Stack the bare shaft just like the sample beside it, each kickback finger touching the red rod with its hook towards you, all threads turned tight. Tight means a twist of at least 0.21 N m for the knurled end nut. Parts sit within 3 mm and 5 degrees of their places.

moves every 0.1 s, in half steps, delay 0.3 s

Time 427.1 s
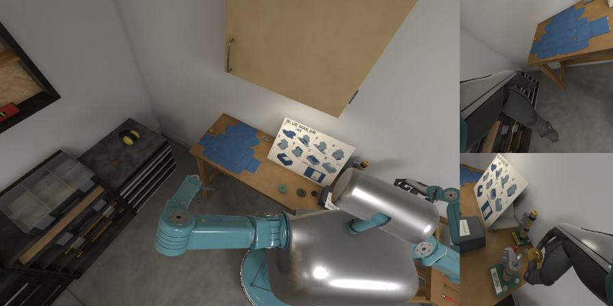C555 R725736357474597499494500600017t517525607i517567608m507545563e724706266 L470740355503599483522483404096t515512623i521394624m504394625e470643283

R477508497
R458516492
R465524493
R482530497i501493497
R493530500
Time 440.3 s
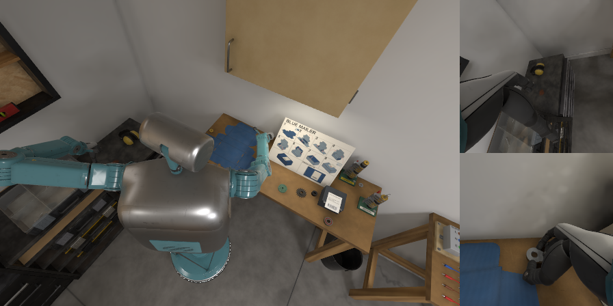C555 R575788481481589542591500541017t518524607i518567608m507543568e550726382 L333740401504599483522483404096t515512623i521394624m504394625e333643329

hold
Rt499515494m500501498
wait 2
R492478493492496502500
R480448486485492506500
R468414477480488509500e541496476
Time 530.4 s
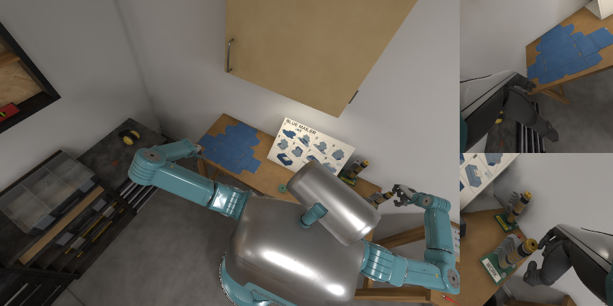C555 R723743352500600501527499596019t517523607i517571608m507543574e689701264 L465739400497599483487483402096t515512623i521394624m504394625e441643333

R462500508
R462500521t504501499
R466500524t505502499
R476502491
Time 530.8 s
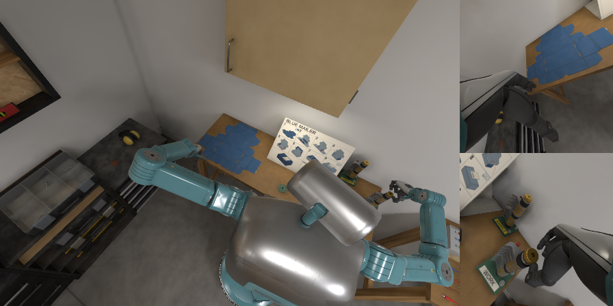C555 R721743357500600500527500596020t514522607i517571608m507543574e689703267 L466739400497599483487483402096t515512623i521394624m504394625e441643333

R484502453
R502500460t499500500
R522498489
R533500501
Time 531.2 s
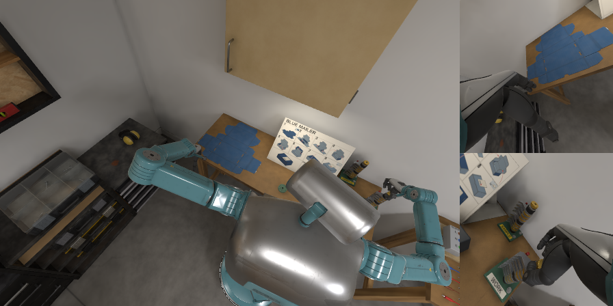C555 R714743359500600500527500596019t518523606i517571608m507543574e689703266 L465740401497598483487483402096t515512623i521394624m504394625e441643333

R536500493
R534500481
R531500481
R526502513
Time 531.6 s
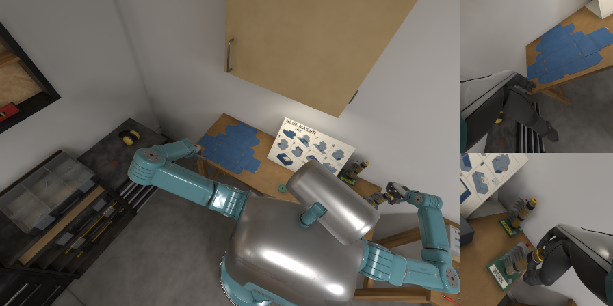C555 R717743354500600501526499596020t517523606i517572608m507543574e689701262 L465740401497599483487483402096t515512623i521394624m504394625e441643333

R518500548
R496500540
R476500511
R466500501
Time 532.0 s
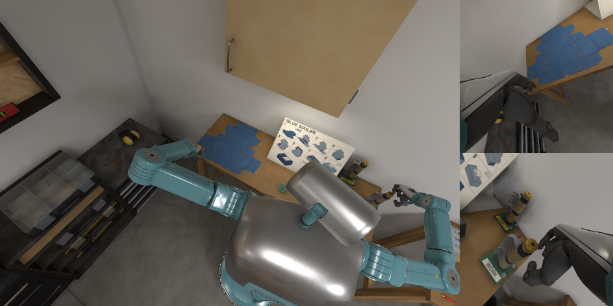C555 R723743352500600501527499596020t517523606i517571608m507543574e689701264 L465739400497599483487483402096t515512623i521394624m504394625e441643333

R462500508
R462500521
R466500524t504502499
R476502491
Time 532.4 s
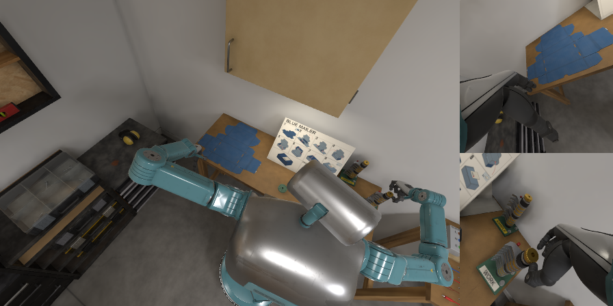C555 R721743357500600500527500596020t514522607i517571608m507543574e689703267 L466739400497599483487483402096t515512623i521394624m504394625e441643333

R484502453
R502500460t499500500
R522498489
R533500501
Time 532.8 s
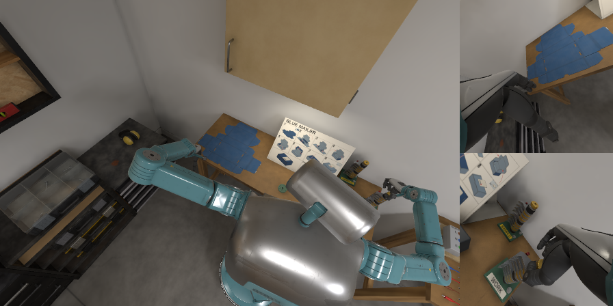C555 R714743359500600500527500596020t518523606i517571608m507543574e689703266 L465740401497598483487483402096t515512623i521394624m504394625e441643333

R536500493
R534500481
R531500481
R526502513
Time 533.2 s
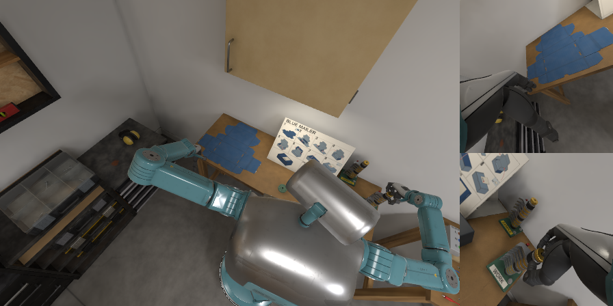C555 R717743354500600501526499596020t517523606i517571608m507543574e689701262 L465740401497599483487483402096t515512623i521394624m504394625e441643333

R518502548
R496502540
R476500511
R466498501
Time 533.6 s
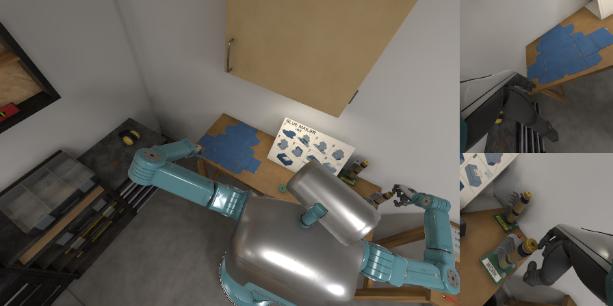C555 R723743352500600501527499596020t517523606i517571608m507543574e689701264 L465739400497599483487483402096t515512623i521394624m504394625e441643333

R462500508t503500500
R461500520t505500500
R461500523t507501499
R463500495t509503498
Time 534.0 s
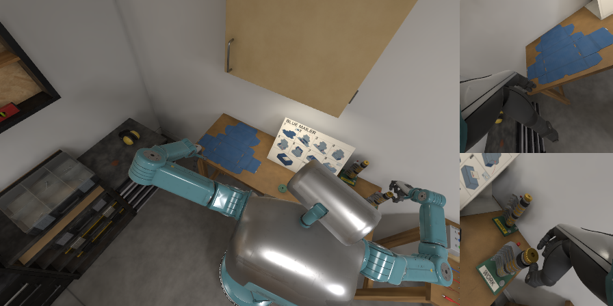C555 R721743357500600500527500596020t513523607i517571608m507543574e689703268 L466739400497599483487483402096t515512623i521394624m504394625e441643333

R479500460t504503498
R489500460t500501500e507470454
Rt498500501
R498500499
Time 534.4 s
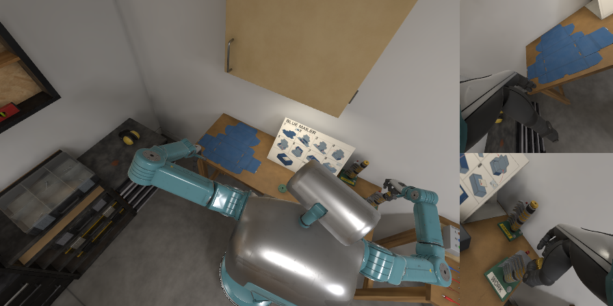C555 R714743358500600501526499596020t518522606i517571608m507543574e689703266 L465740400497599483487483402096t515512623i521394624m504394625e441643333

hold
R503500500
R516500500
R526500503
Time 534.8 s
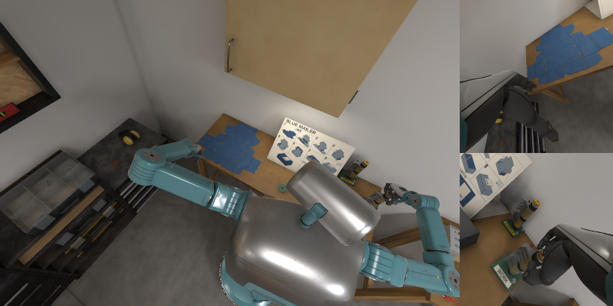C555 R713743353500600501527499596019t518523607i517571608m507543574e689699260 L465740400497599483487483402096t515512623i521394624m504394625e441643333

R533500501
R538500492
R535502482
R532502482
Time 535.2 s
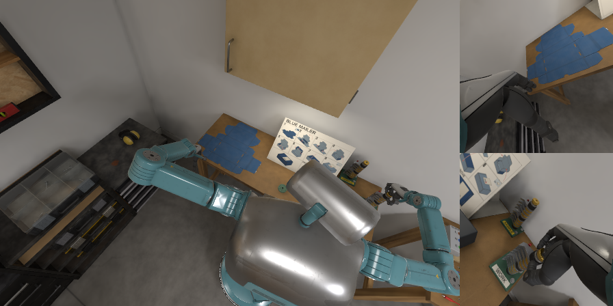C555 R715743354500600501526500597019t517523607i517570607m507543574e689700261 L465740400497599483487483402096t515512623i521394624m504394625e441643333

R526500513
R516498547
R496500540
R476500514
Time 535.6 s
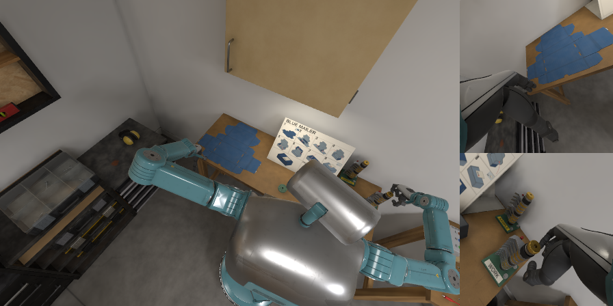C555 R722743351500600500526500596020t517523607i517572608m507543574e690700262 L466740400497599483487483402096t515512623i521394624m504394625e441643333

R468500502
R462500508
R461500520t506500499
R461500523t507501499
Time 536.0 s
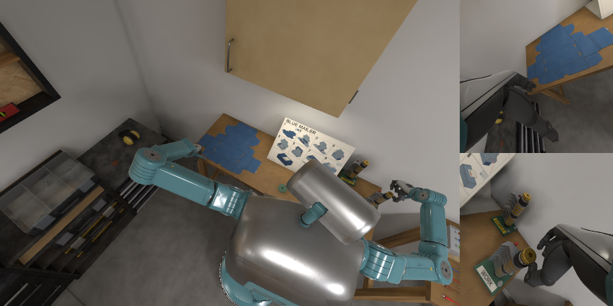C555 R723743357500600500527500596019t514523607i517571608m507543574e689703268 L466740400497599483487483402096t515512623i521394624m504394625e441643333

R463500495t508503498
R479500460t504503498
R503500461t499501499
R523500485t498500500
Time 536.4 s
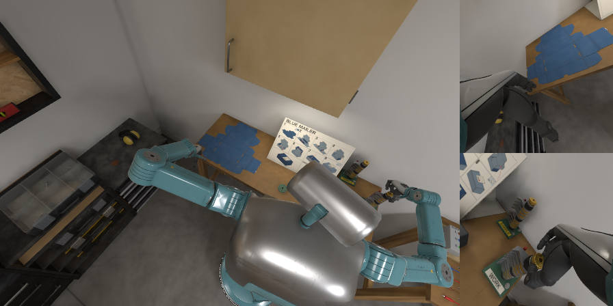C555 R716743359500600501526499596021t516521607i517571608m507543574e689703267 L466739400497599483487483402096t515512623i521394624m504394625e441643333

R527500501
R524500502
R517496504
R511492509t499500500
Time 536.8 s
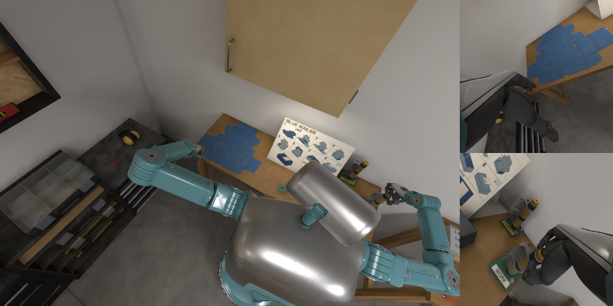C555 R715743354500600501526499597019t518523606i517570607m507543574e689700261 L465739400497599483487483402096t515512623i521394624m504394625e441643332

R504494511
hold
hold
hold
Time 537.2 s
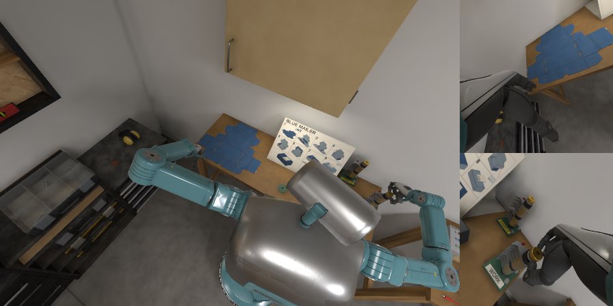C555 R719742355500600501527500596019t517523606i517571608m507543574e689701264 L466739400497599483487483402096t515512623i521394624m504394625e441643333

hold
Rt500502500i500497500
Rt501504500i501495500
Rt501504500
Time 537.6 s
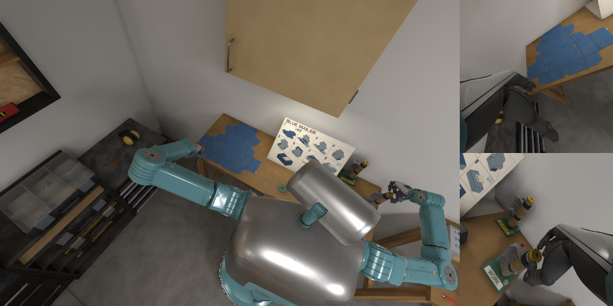C555 R719742355500600500527500596019t517523606i517571608m507543574e689701265 L465740400497599483487483402096t515512623i521394624m504394625e441643333

Rt500499500i501495500
Ri499500500
Rt500504499i500495498m500500499
Rt501511496i502491495m500500497
Rt501515495i502487493
Rm500500497
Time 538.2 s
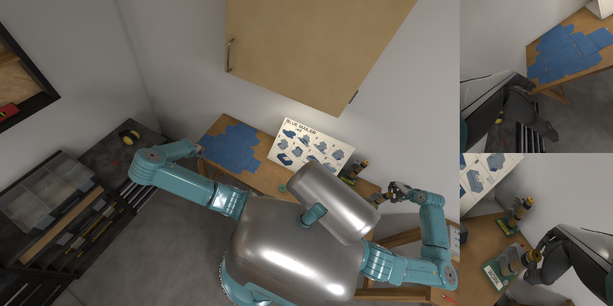C555 R719742356500600501527500596016t517524606i517566608m507543574e689701265 L465740400497599483487483402096t515512623i521394624m504394625e441643333

Rt502515494i503485493m500500497
Rm500500497
Rm500500497
hold
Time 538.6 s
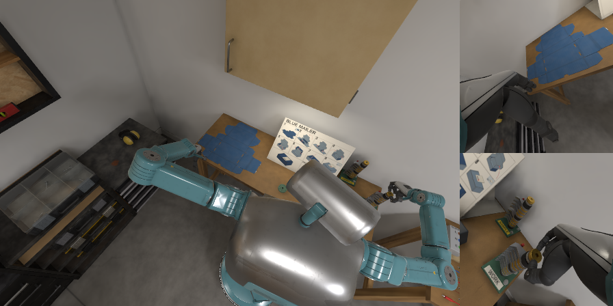C555 R719742355500600500527500596013t517526606i517565607m507543570e689701265 L465740400497599483487483402096t515512623i521394624m504394625e441643333

R499502502500502500500t501515494m500500497
R499502502500514500500
R499502502500526500500
R500502500500530500500m500501498
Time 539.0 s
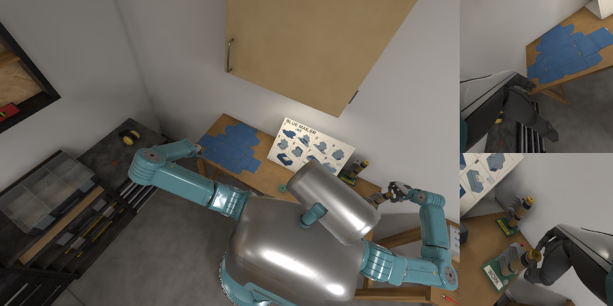C555 R719742355500600500527500596013t518526607i518565608m507543567e689701265 L465740400497599483487483402096t515512623i521394624m504394625e441643333

R500502500500528500500
R500502500500526500500
R500502500500524500500
R501502498500518500500
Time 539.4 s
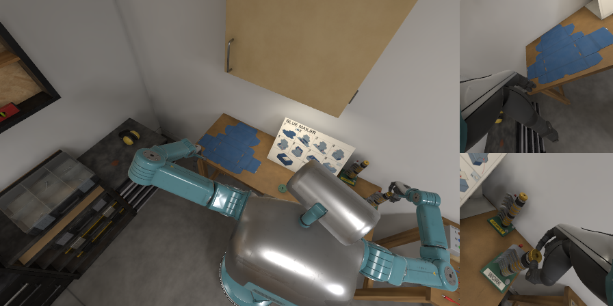C555 R719742355500600501543499590013t515527607i519565608m507544564e689701264 L465740400497599483487483402096t515512623i521394624m504394625e441643333

R501502498500512500500
R503502500500508500500
R503502500499508502500t506515493m500501499
R503502500500508500500
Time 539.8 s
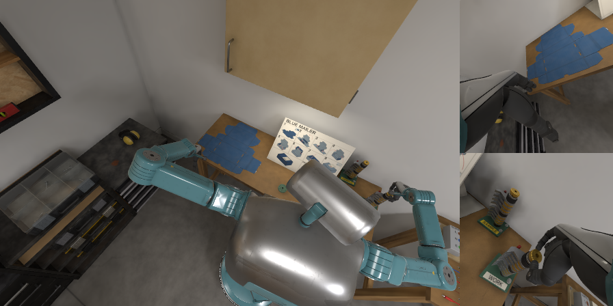C555 R718742355500600501555499583013t514527607i519565608m507544563e689702264 L465740400497599483487483402096t515512623i521394624m504394625e441643333

R501500498498508499500
R501500498498508499500
R500500500502498501500
hold
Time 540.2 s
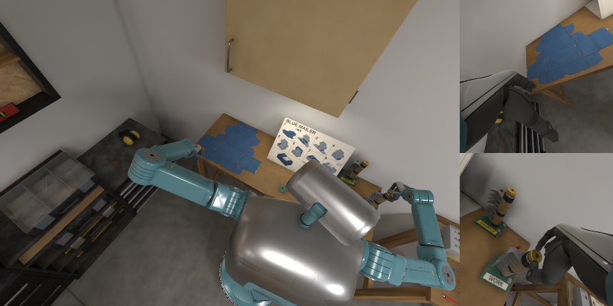C555 R718742355500600501559499581014t514527607i519565608m507545563e689703265 L465740400497599483487483402096t515512623i521394624m504394625e441643333

hold
hold
Rt506515493i501485493
R500500500498504499500
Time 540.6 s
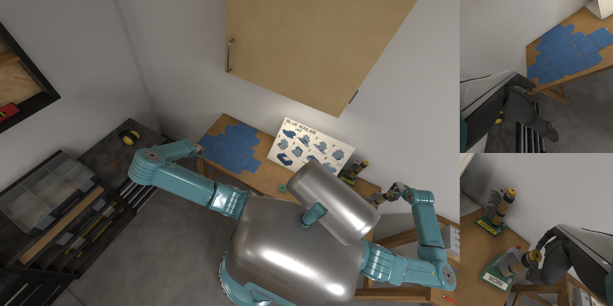C555 R719742355500600501558499581014t515527607i519565608m507545562e689703264 L465740400497599483487483402096t515512623i521394624m504394625e441643333

R500500500497512500500
R500500500500500500500
hold
hold
hold
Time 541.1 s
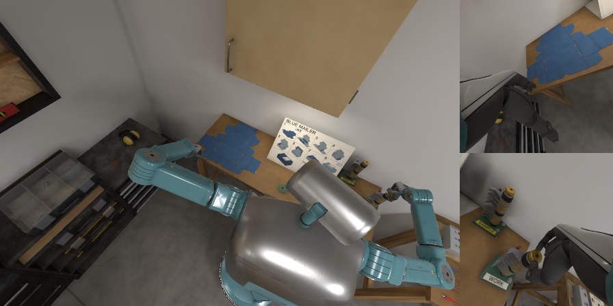C555 R718742355500600500561500579014t514527607i517566608m507545562e689703265 L465740400497599483487483402096t515512623i521394624m504394625e441643333

hold
R500500500499510502500
R501498498499516502500
R501498498497520500500t507515493i503486493
R500500500500496500500
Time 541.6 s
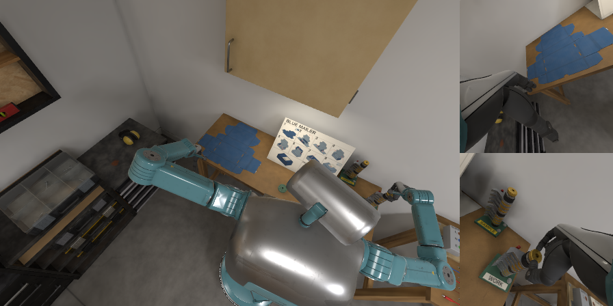C555 R718742355500600501559499581014t515527607i517566608m507545562e689703264 L465740400497599483487483402096t515512623i521394624m504394625e441643333

hold
hold
hold
hold
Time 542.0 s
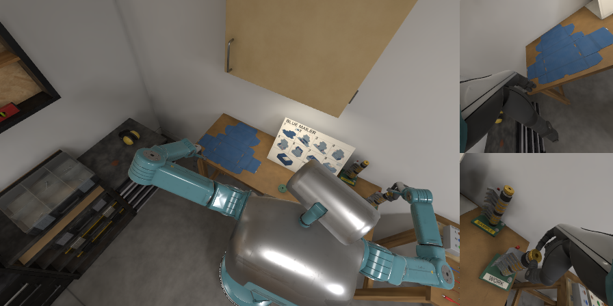C555 R719742355500600501561499579014t517527607i519566608m507545562e689703265 L466740400497599483487483402096t515512623i521394624m504394625e441643333

Rt504510496i501490496
Rt501502499i500497499
Rt500499500i500501500
Rt500498500i500502500
Rt500497500i500502500
Rt500497500i500503500
Rt500496500i500503500
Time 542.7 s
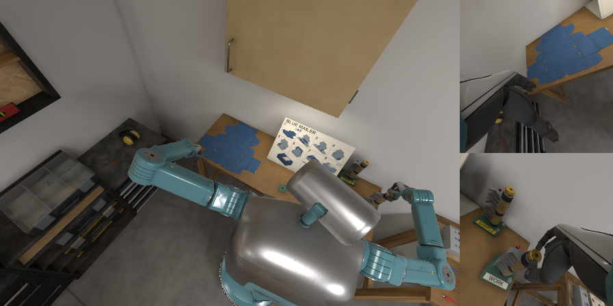C555 R719742355500600501561500580014t517527607i519566609m507545562e689703265 L465740400497599483487483402096t515512623i521394624m504394625e441643333

Rt500498500i500504500m500499502
Ri499502499m500499505
Rt500501499m500499506
Ri499500499m500500506
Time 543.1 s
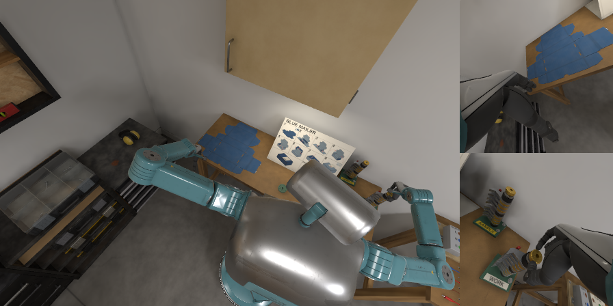C555 R718742356500600501561500579020t517523607i519569609m507545562e689703265 L465740400497599483487483402096t515512623i521394624m504394625e441643333

Rm500500506
R500500500500498500500i499500500m500499505
R500500500500490500500
R500500500500482500500
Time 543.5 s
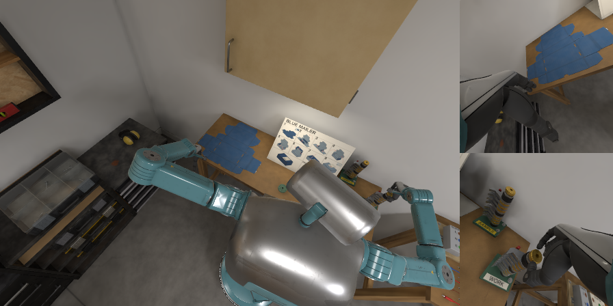C555 R718742355500600501561500579021t517522606i518571608m507544569e689703265 L465740400497599483487483402096t515512623i521394624m504394625e441643333

R500500500500476500500
R500498500500470500500
R499498502500468500500
R499498502500470500500
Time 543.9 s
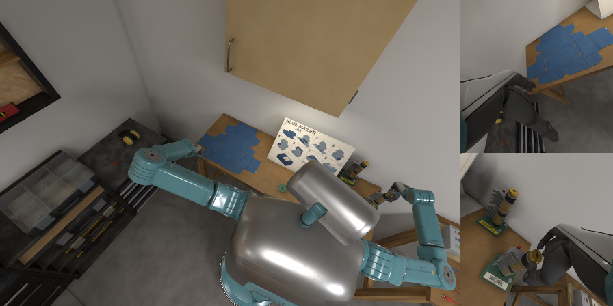C555 R718742355500600501555500583020t517522606i517571608m507543574e689702264 L465740400497599483487483402096t515512623i521394624m504394625e441643333

R500500500500476500500
R500500500500484500500
R500500500500492500500
hold
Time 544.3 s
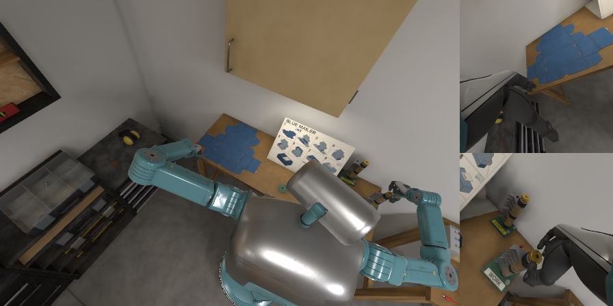C555 R718741356500600500535500594020t517522606i517571608m507543574e689701264 L465740400497599483487483402096t515512623i521394624m504394625e441643333

hold
hold
hold
Rt500504500i500496500
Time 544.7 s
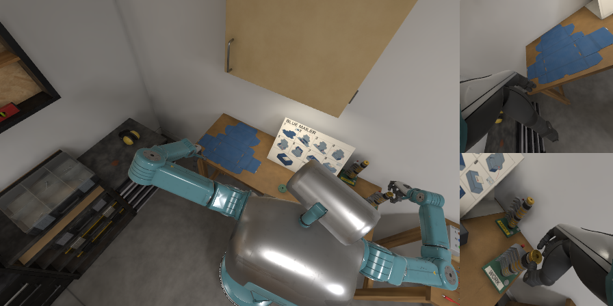C555 R718741356500600500528500596020t517522606i517571608m507543574e689701265 L465740400497599483487483402096t515512623i521394624m504394625e441643333

Rt501505500i501495500
Ri501495500
Rt500498500i501495500
Ri500498500
Rt500502499i500497498
R500500500t500509497i501492496m500500498
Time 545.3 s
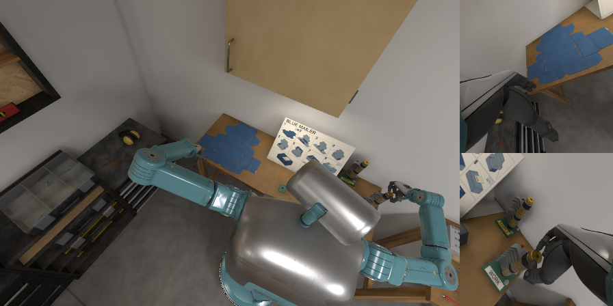C555 R718741355500600500528500596014t517526606i518567608m507543574e689701265 L465740400497599483487483402096t515512623i521394624m504394625e441643333

Rt501515495i502487493m500500497
Rt501513495m500500497
Rt501510496i502489495m500500497
Rt500506498i501492497m500500497
Rm500500497
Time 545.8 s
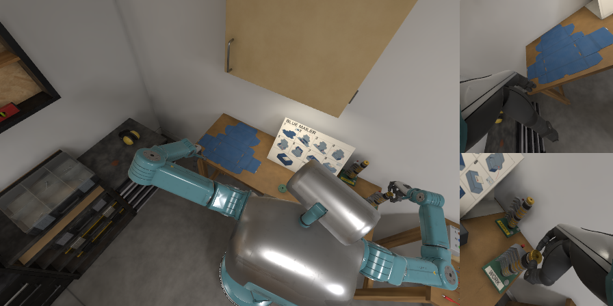C555 R718741356500600500528500596014t517526606i517566608m507543572e689701265 L465740400497599483487483402096t515512623i521394624m504394625e441643333

Rm500500497
R502500501500504500500m500500497
R502500501500516500500t501507497i502491496m500500497
R500502500500526500500t501509496i502490495
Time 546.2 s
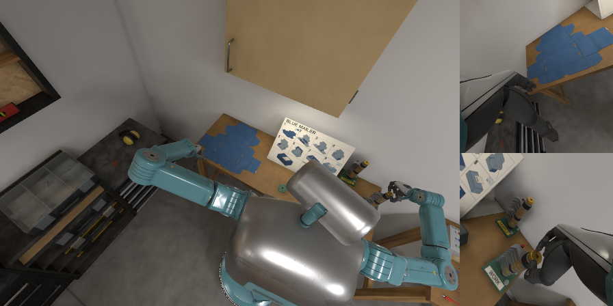C555 R718741356500600500528500596014t517526607i517566608m507543568e689701265 L465740400497599483487483402096t515512623i521394624m504394625e441643333

R500502500500530500500t502511495i502488494m500501498
R500502500500530500500t503512495i502487494
R500502500500526500500t503514494i502486493m500501499
R500502500500524500500t505515493i503485492m500501499
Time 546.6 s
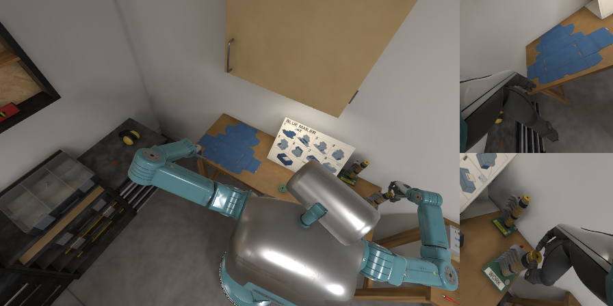C555 R718741356500600500538500593014t516526607i518566608m507543565e689701264 L465740400497599483487483402096t515512623i521394624m504394625e441643333

R501500498500522500500
R501500498500518500500
R500500500500514500500
R500500500500510500500
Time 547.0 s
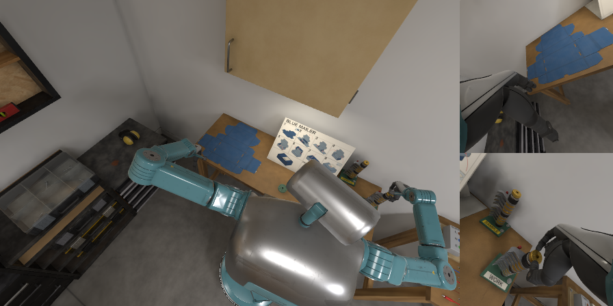C555 R718741356500600500555500584014t513527607i518565608m507545563e689702265 L465740400497599483487483402096t515512623i521394624m504394625e441643333

R500500500500508500500
R500500500500508500500
R500500500500508500500
R500500500500506500500t508514493
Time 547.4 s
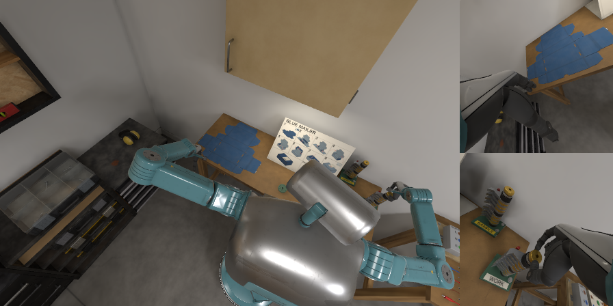C555 R718741355500600500563500578013t513527607i521565608m507545563e689703265 L465740400497599483487483402096t515512623i521394624m504394625e441643333

R500500500500508500500
R500500500500508500500
R500500500500508500500
R500500500500498500500
